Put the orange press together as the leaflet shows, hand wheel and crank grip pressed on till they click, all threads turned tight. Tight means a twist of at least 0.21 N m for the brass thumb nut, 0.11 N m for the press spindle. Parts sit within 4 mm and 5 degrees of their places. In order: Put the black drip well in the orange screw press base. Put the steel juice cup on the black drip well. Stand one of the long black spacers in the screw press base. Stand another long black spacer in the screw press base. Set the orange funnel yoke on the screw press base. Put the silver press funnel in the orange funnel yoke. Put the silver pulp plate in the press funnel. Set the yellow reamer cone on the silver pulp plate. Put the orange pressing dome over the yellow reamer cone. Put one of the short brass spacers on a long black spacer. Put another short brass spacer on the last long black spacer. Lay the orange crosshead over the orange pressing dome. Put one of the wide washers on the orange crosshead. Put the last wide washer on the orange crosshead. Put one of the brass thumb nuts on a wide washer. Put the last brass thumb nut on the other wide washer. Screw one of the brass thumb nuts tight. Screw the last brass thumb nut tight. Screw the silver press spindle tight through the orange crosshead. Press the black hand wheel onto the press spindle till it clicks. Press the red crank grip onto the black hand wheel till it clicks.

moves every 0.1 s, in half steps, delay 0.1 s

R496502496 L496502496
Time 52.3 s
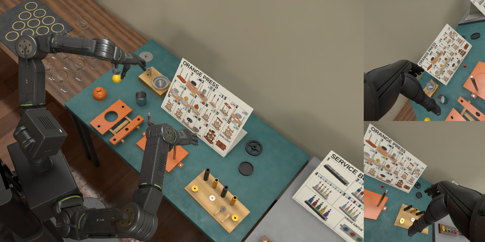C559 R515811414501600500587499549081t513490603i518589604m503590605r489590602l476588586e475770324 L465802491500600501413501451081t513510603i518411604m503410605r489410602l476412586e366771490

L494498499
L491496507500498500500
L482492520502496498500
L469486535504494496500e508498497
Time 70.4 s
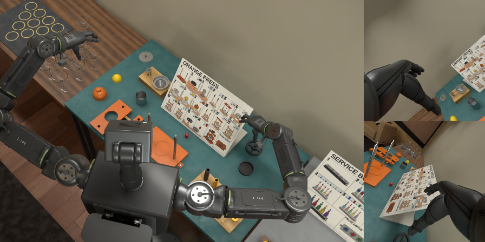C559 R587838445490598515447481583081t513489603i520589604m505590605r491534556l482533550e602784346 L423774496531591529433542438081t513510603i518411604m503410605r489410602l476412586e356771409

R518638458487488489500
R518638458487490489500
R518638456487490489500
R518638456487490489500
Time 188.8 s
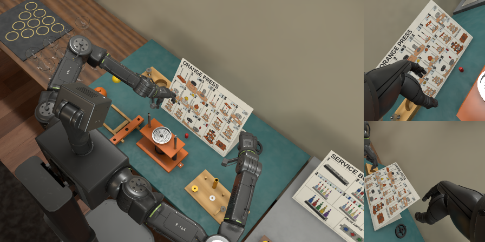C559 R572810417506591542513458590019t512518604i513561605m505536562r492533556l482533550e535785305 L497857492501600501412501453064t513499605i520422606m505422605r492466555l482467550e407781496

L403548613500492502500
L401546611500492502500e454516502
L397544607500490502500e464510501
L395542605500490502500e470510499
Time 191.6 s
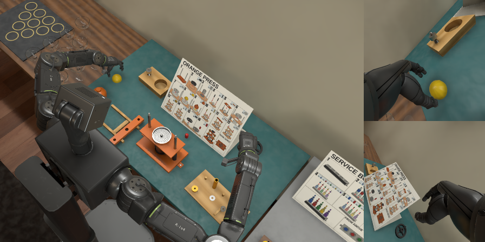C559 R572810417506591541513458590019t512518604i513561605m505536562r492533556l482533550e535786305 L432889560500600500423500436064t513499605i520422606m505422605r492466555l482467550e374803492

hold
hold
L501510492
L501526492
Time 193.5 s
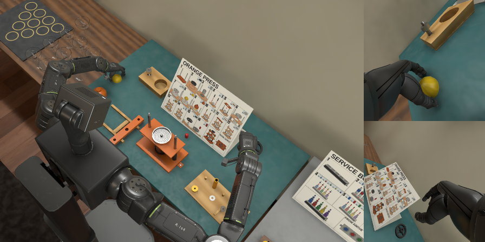C559 R572810417506591541513458590019t512518604i513561605m505536562r492533556l482533550e535786305 L433900560500600500423500436064t513499605i520422606m505422605r492466555l482467550e380813490

hold
R496502498 L499492490
hold
hold
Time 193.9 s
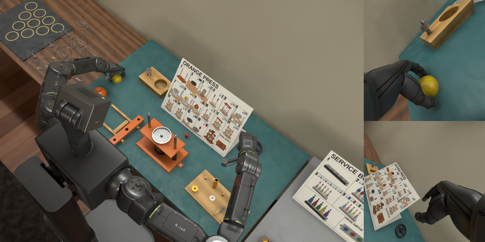C559 R572810417506591542513458590019t512518604i513561605m505536562r492533556l482533550e535786305 L433901560500600500423500436064t512499605i520422606m505422605r492466555l482467550e381814490

hold
hold
hold
Lt500497500i500503500m500505500
L497492492i500504500
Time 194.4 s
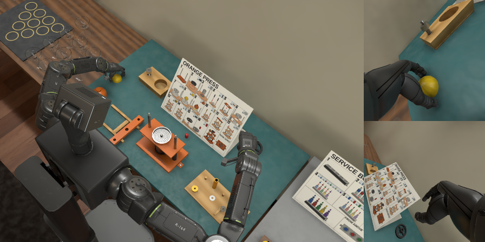C559 R572810417506591541513458590019t512518604i513561605m505536562r492533556l482533550e535786306 L433901560500600500423500436064t512499605i520422606m505422605r492466555l482467550e381813490

Lt500497500m500505500
Lt500497500i500504500m500505500
Lt500497500i500504500m500505500
Lt500497500i500504500m500505500
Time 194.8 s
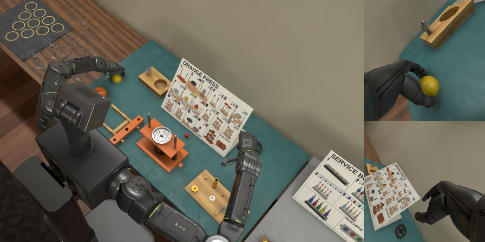C559 R572810417506591541513458590019t512518604i513561605m505536562r492533556l482533550e535786306 L433901560500600500423500436056t513496605i520427606m505428605r492466555l482467550e381813490

L497494490t500497500i500504500m500505500
Lt500497500i500505500m500505500
Lt500496500i500505500m500505500
Lt500501500i500505500m500499500
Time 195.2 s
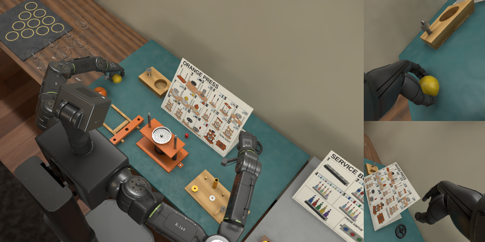C559 R572810417506591541513458590019t512518604i513561605m505536562r492533556l482533550e535786306 L433901560500600500423500436047t513493605i520432606m505434605r492466555l482467550e381813490

Lt500500499i500501500m500501500
Lt500494499i499502499m500503499r500500499
Lt501489499i499503499m500505498r500500497l501500498
Lm500505499
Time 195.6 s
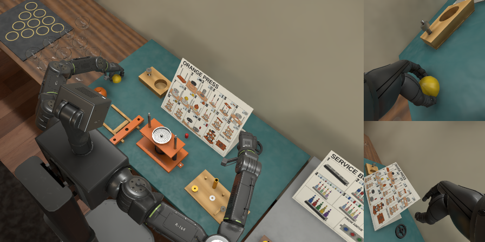C559 R572810417506591541513458590019t512518604i513561605m505536562r492533556l482533550e535786306 L432901560500600500423500436046t513493604i520434605m505435605r492466555l482467550e380813490

Lt500490500i500505500m500506499
Lr500500498l500500498
Lr500500498
Lr500500498l500500498
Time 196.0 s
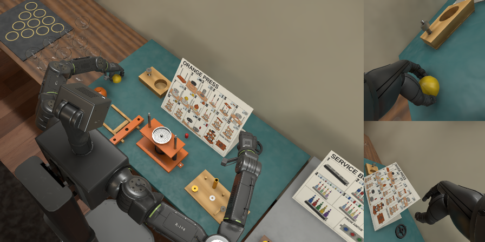C559 R572810417506591541513458590019t512518604i513561605m505536562r492533556l482533550e535786306 L432901560500600500423500436044t513492604i520435605m505436605r492467552l482467547e380813490

hold
Lt501489499r500500498l501499498
hold
L499490490
L499474492t500490499r500499498l500499499
L503454490
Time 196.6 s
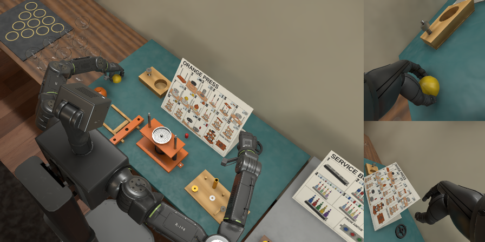C559 R572810417506591541513458590019t512518604i513561605m505536562r492533556l482533550e535786306 L433901560500600500423500436044t513492604i520435606m505436605r492467549l483466544e380813490

L522436480
L545426462500502502500
L573426442500504502500
L594428426
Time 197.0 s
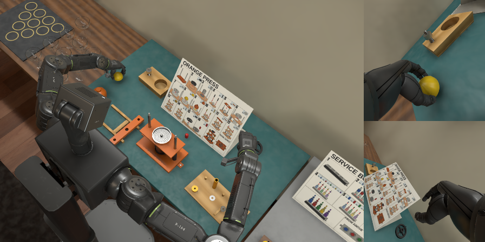C559 R572810417506591541513458590019t512518604i513561605m505536562r492533556l482533550e535786305 L437892558500600500423500436044t513492604i520435606m505436605r492466548l482465543e377806492

L603432413498504502500
L606436407
L602438401498504502500
L599442395500506500500
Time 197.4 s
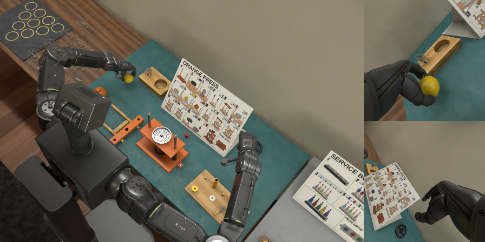C559 R572810417506591541513458590019t512518604i513561605m505536562r492533556l482533550e535786305 L452883547499600499421499438044t513492604i520435606m505436605r492466548l482465543e380795495

L595444391500506500500
L591446388500508500500
L589446386500510500500e567490508
L586448384500510500500e573488508
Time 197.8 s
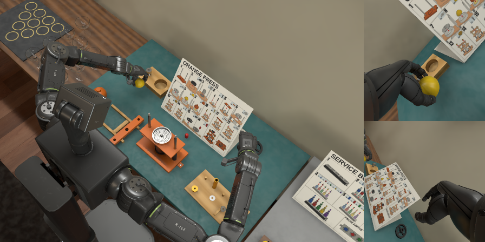C559 R572810417506591541513458590019t512518604i513561605m505536562r492533556l482533550e535786305 L468873533499600500419499441044t513492604i520435606m505436605r492466548l482465543e382791496

L586448382500512500500e581490507
L586448382500510500500e587488505
Re524518540 L584448382500510500500e595488504
L582450383498510502500e600490499
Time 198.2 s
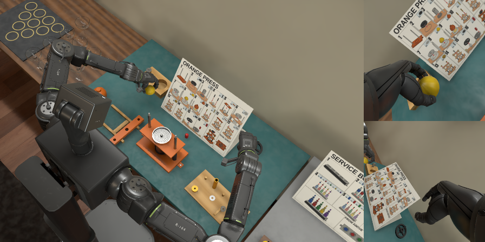C559 R572810417506591541513458590019t512518604i513561605m505536562r492533556l482533550e535785305 L482865516500600500416500445044t513492604i520435606m505436605r492466548l482465543e388789497

Re524524540 L580452381498510502500e604490499
L578452379e606486493
L576454375500506500500e611488488
L571454371500506500500e611488484
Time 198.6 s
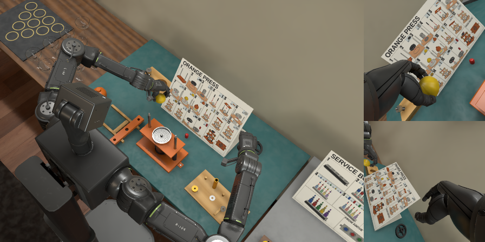C559 R572810417506591541513458590019t512518604i513561605m505536562r492533556l482533550e535785305 L495857498499600500414499449044t513492604i520435606m505436605r492466548l482465543e400786497

L563460368e609494479
L548468363500506500500e602498475
L518488360500508500500e582506479
L486508361500510500500
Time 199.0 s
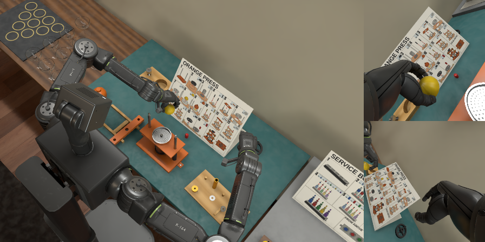C559 R572810417506591541513458590019t512518604i513561605m505536562r492533556l482533550e535786305 L505851479499600500413499451044t513492604i520435606m505436605r492466548l482465543e413783495

L457530371500512500500
L442546387498512500500
L449558418
L463560447e513544493
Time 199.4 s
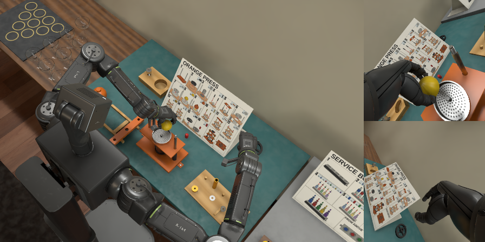C559 R572810417506591542513458590019t512518604i513561605m505536562r492533556l482533550e535786305 L500855460500600500410500456044t513492604i520435606m505436605r492466548l482465543e419786493

L479548472e513530493
L487530487500502502500
Lt501490500r500499499l500499499
R496500496 L494506497
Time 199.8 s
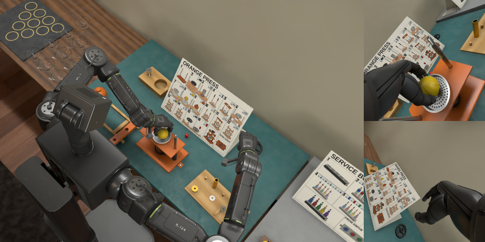C559 R572810417506591542513458590019t512518604i513561605m505536562r492533556l482533550e535786306 L497862455499600500409499458044t513492604i520435606m505436605r492466548l482465543e421792492

hold
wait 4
L494502499
L492504499
hold
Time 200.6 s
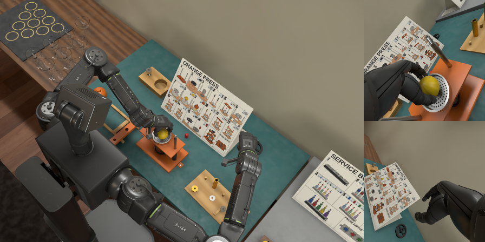C559 R572810417506591542513458590019t512518604i513561605m505536562r492533556l482533550e535786305 L497862455499600500409499458044t513492605i520435606m505436605r492465547l482464543e421792492

hold
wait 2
L494504499
L492508499
L490512499498500500500
